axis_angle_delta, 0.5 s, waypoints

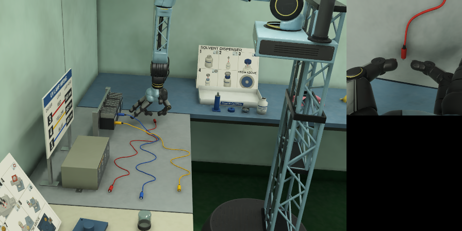R 629 -126 44, 6 -15 -99, 93 36 1, 26, tips 0 -26 158, 30 125 157, 0 23 160, -30 125 157. Camera 289 1747 898, 12 -91 -41, -99 -15 6

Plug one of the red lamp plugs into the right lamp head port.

position: -0.3 0.3 -4.3; rotation: 0.09 0.05 -0.99 0.5; gripper: 1.8; thumb: 0.0 0.5 0.0; index: 0.0 0.0 0.0; middle: 0.0 -0.4 0.0; ring: 0.0 0.0 0.0
